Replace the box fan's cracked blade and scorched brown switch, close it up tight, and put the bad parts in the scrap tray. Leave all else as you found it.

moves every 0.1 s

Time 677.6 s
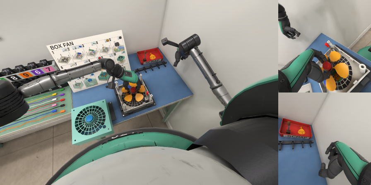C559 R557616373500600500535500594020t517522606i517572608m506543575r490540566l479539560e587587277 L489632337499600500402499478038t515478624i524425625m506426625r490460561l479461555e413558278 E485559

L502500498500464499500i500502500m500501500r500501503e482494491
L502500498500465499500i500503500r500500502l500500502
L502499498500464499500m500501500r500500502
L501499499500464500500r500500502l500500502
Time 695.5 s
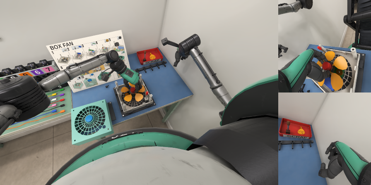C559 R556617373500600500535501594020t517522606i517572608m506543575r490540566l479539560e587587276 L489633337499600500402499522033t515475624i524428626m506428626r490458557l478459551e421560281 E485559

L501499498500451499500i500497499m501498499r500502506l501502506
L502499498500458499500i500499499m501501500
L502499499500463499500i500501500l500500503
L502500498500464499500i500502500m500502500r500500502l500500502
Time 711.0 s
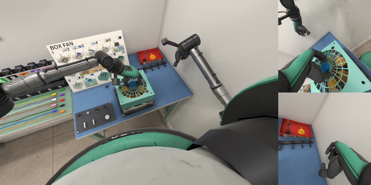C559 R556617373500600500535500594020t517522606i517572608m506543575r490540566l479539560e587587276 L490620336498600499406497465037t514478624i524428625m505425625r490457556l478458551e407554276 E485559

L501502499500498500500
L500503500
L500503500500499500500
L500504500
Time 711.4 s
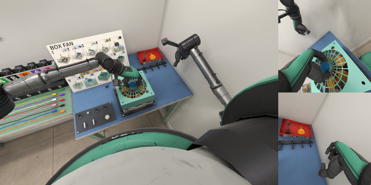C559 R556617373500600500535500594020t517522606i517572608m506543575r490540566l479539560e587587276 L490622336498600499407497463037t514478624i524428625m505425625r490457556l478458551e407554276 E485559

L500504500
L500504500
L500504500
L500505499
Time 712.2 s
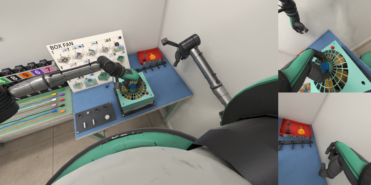C559 R556617373500600500535500594020t517522606i517572608m506543575r490540566l479539560e587587276 L490626336497600499407497463037t514478624i524428625m505425625r490457556l478458551e408556276 E485559

L500503500
L500502500
hold
Lt505460484i497520494m501521493
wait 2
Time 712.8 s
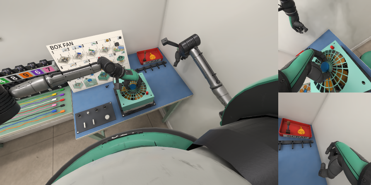C559 R556617373500600500535500594020t517522606i517572608m506543575r490540566l479539560e587587276 L490627336497600499407497463037t515479624i524427625m507425625r490457556l478458551e409557276 E485559

L500499500
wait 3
L500501499t502474492i498513497m500513496
Lt500496500i500502500m500502500
Lt500501500i500499500m500499500
L500499499t500501500i500499500m500499500
L500488499t500501500i500498500m500498500
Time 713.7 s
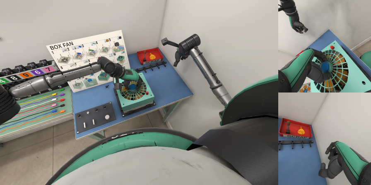C559 R556617373500600500535500594020t517522606i517572608m506543575r490540566l479539560e587587276 L490627336497600499407497463042t515481624i525425625m507424625r490457556l478458551e409557276 E485559

L500474499t501502500i500498500m500498500
L499469500t500508500i500493500m500493500r500502502l500501502
L499473499t500508500i499492500m500493500r500501504l500501503
L500483500i499495500m500496500r500502507l501503504
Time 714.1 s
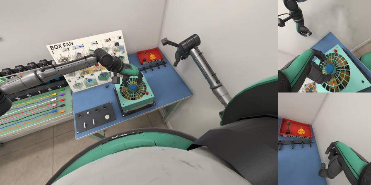C559 R556616373500600500535500594020t517522606i517572608m506543575r490540566l479539560e587587277 L490616336498600499407498463054t515487624i524419625m507417625r490458558l478459553e406552276 E485559

Lt500502500m500501500l501501505
Lm500501500r500500504
Lr500500502l500500503
Lt500499500r500500502
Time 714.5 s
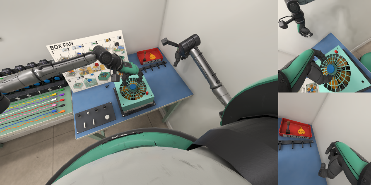C559 R556617373500600500535500594020t517522606i517572608m506543575r490540566l479539560e587587276 L490615336498600499407497463057t515489624i524418625m507417625r490459564l479461558e406552276 E485559

Lt500502501i499497501m499505498
Lt500509501i497489501m498518489
Lt500517500i494482500m499532472
Lt500519498i493482497m500531461r500501501l500500501
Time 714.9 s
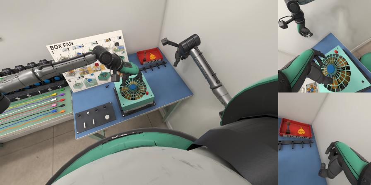C559 R556617373500600500535500594020t517522606i517572608m506543575r490540566l479539560e587587276 L490615336498600499407497463065t514503625i519401626m504445604r490459565l478461559e406552276 E485559

Lm503518464
Lt501506498
hold
Lm500500497
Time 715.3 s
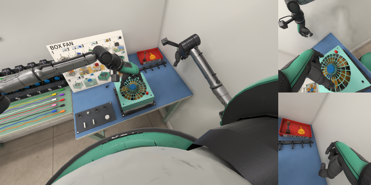C559 R556617373500600500535500594020t517522606i517572608m506543575r490540566l479539560e587587276 L490615336498600499407497463069t515512623i515399625m506456575r490460566l478461559e406552276 E485559

Lt500501500
hold
hold
hold
L495501502500494498500t500498501i500501500
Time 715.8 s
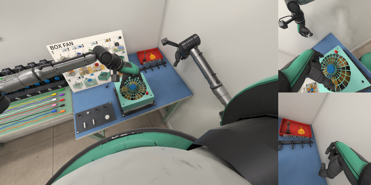C559 R556617373500600500535500594020t517522606i517572608m506543575r490540566l479539560e587587276 L490615336498600499407497463070t515512623i515399625m506456575r490460566l478461559e406552276 E485559

L488502504499487496500t500493501i500507500
L483503506499481494500t500489501i500510500
L480503507499477493500t500487501i500508499e483501485
L479503507499476492500t500489497i500509490
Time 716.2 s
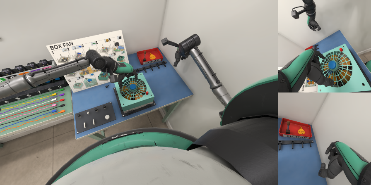C559 R556616373500600500535500594020t517522606i517572608m506543575r490540566l479539560e587587276 L484616338506600498420504440053t515501624i516410626m506456575r490460566l478461559e400553271 E485559

L479503508499476492500t500489491i500511483
L480504508499476493500t501488483i501510484
L480504507498476493500t500491486i501509492
L480504507498476492500t500490491i501510498
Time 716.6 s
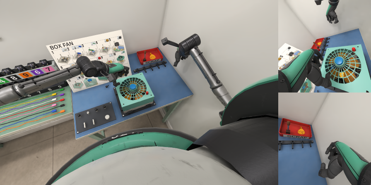C559 R556616373500600500535500594020t516522606i517572608m506543575r490540566l479539560e587587276 L475617341517598501447510416030t516485610i516424608m506456575r490460566l478461559e395556263 E485559

L480504507499476492500t501490497i501511500
L479504507499476493500t501490499i500506500
L479504507499476493500t501491500i501505500
L480504507499476492500t501494500
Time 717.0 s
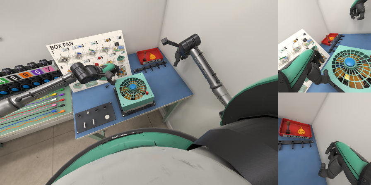C559 R556616373500600500535500594020t517522606i517572608m506543575r490540566l479539560e587587277 L467619344527596507481513403013t517474607i517434608m506456574r490460566l478461559e393562256 E485559

L480504507499475492500t500503499i501504498
L480504507499475493500t500497497i502510495m500500497r500499498l501500498e502512488
L480504507499476493500t500499500i499500500m499500500r499500500l501500500
L480504507499476492500i499497502m500500501r500500501
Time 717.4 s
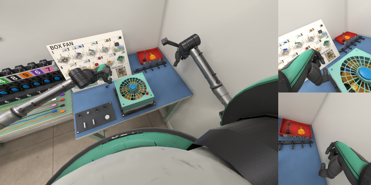C559 R556616373500600500535500594020t517522606i517572608m506543575r490540566l479539560e587587277 L458621348533593517518512402007t517470605i519441605m506456573r490460565l479461558e393568250 E485559

L481505506498476492500t500499501l500500501
L481505506498476493500
L482506506499476493500
L485507505499476493500e510512498
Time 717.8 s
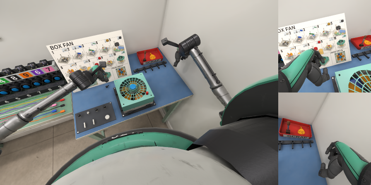C559 R556617373500600500535500594020t517522606i517572608m506543575r490540566l479539560e587587276 L450623351536589528552506415008t517469606i518436608m506456574r490460566l479461559e397574247 E485559

L487509505499478493500e510511501
L489512504499484495500e509509501
L490515504499490497500
L493519504500495499500
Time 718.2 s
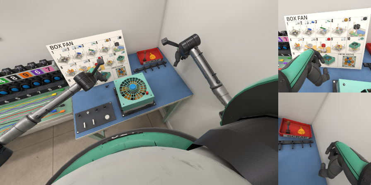C559 R556616373500600500535500594020t517522606i517572608m506543575r490540566l479539560e587587276 L445628353535587536572500430008t517469606i518436608m506456574r490460566l479461559e400577247 E485559

L495524502
L497525501
L498526501
L499526501
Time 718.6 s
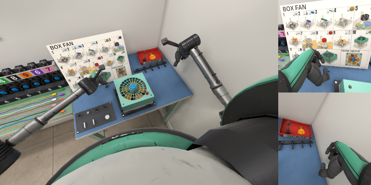C559 R556616373500600500535500594020t517522606i517572608m506543575r490540566l479539560e587587276 L443639354534587536572500431008t517469606i518436608m506456574r490460566l479461559e403581247 E485559

L500525501e508505503
L500524501
L500521501
L499513500
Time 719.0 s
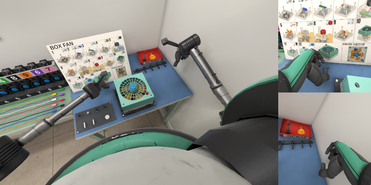C559 R556616373500600500535500594020t517522606i517572608m506543575r490540566l479539560e587587276 L443649354534587536572500431008t517469606i518436608m506456574r490460566l479461559e407583247 E485559

hold
L500500500
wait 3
L500500500
L500503500
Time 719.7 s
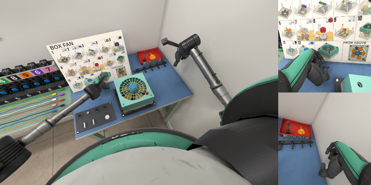C559 R556616373500600500535500594020t517522606i517572608m506543575r490540566l479539560e587587276 L443650354534587536572500431008t517469606i518436608m506456574r490460566l479461559e408583247 E485559

L500505499499499500500
L499506499
L499505499
L500505500
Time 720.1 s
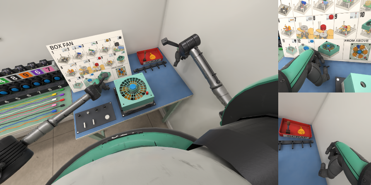C559 R556616373500600500535500594020t517522606i517572608m506543575r490540566l479539560e587587276 L443653354534587536573500432008t517469606i518436608m506456574r490460566l479461559e409584247 E485559

L500505500
L500506500
L500506500
L500505500
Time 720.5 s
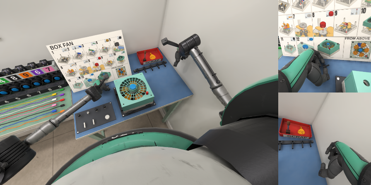C559 R556616373500600500535500594020t517522606i517572608m506543575r490540566l479539560e587587276 L443655354534587536573500432008t517469606i518436608m506456574r490460566l479461559e410585248 E485559

L500505500
L500505500
L500504500
hold
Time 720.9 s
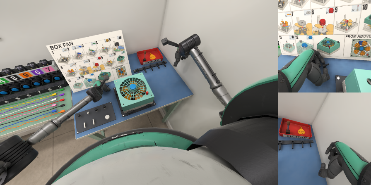C559 R556616373500600500535500594020t517522606i517572608m506543575r490540566l479539560e587587276 L443657354534587536573500432008t517469606i518436608m506456574r490460566l479461559e411585248 E485559

L500502499
L500502499
L500503500
L500500500
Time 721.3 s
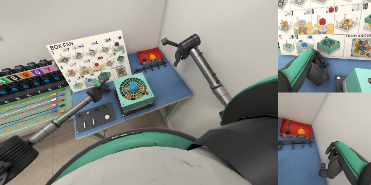C559 R556616373500600500535500594020t517522606i517572608m506543575r490540566l479539560e587587277 L443658354534587536573500432008t517469606i518437607m506456574r490460566l479461559e411585248 E485559

hold
hold
hold
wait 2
Lt500495500i500505500
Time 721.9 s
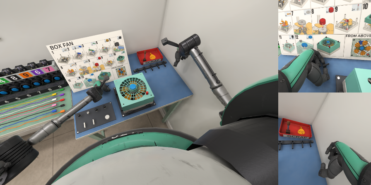C559 R556616373500600500535500594020t517522606i517572608m506543575r490540566l479539560e587587277 L443658354534587536573500432008t517469606i518437608m506456574r490460566l479461559e411585248 E485559

hold
Li500505500
Lt500500499i500502499
Lt501496497i501506497m500500497r500500498l500500498
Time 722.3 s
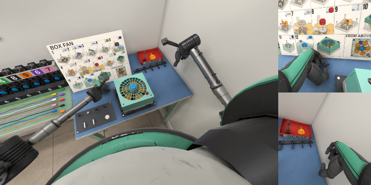C559 R556616373500600500535500594020t517522606i517572608m506543575r490540566l479539560e587587277 L443658354534587536573500432003t517467606i518440608m506456574r490460566l479461559e411585248 E485559

Lt501491494i502510494r500500497
Lt501495497i501505497m500500497l501500497
Lt501497499i501503498m500500497r500500497
Lm500500497r500500497l501499497
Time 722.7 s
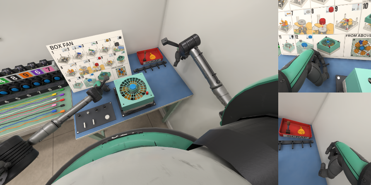C559 R556616373500600500535500594020t517522606i517572608m506543575r490540566l479539560e587587276 L443658354534587536573500432002t518466605i519441607m506456570r491460562l479461556e411585248 E485559

L500499500t500497499m500500497
L500497500t500495498i501505498m500500497r500500497l500500498
L500494500m500500497l500500498
L500490500m500500497r499500497l500500498
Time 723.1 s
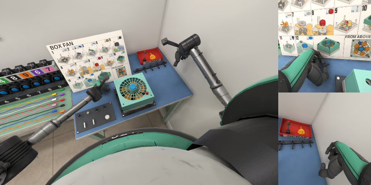C559 R556616373500600500535500594020t517522606i517572608m506543575r490540566l479539560e587587276 L443656354534587536573500432002t518466606i519441607m506456566r491460559l479460553e411585248 E485559

L500486499
L499483500i500505498m500499498r500499498l500499499
L499481500
L500481500
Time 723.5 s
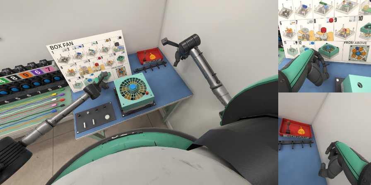C559 R556616373500600500535500594020t517522606i517572608m506543575r490540566l479539560e587587276 L443649354534587536573500432003t518466606i518441607m506455564r490459557l479459552e408584247 E485559

L500483500m500500499r499499499l500499499
L501489500
L500496500
Lr500498499
hold
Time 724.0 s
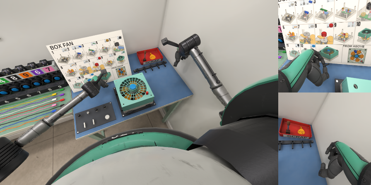C559 R556616373500600500535500594020t517522606i517572608m506543575r490540566l479539560e587587276 L443645354534587536573500432003t518466606i518441607m507455563r490457556l478458551e406583246 E485559

hold
L500484500
L500468499e488490501
L501455498i501506497e484486501
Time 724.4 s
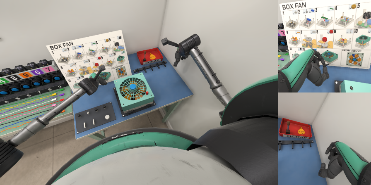C559 R556616373500600500535500594020t517522606i517572608m506543575r490540566l479539560e587587276 L443636354534587536573500432003t518466606i518441607m507455563r490457556l478458551e404581246 E485559

L503452496501502501500t501493498i501507497e485487501
L506462494503507507500t501492497i502508496e487490498
L509478491505513512500t501491496i502509496e490492496
L511488489507516515500t501490495i502510495e491494493
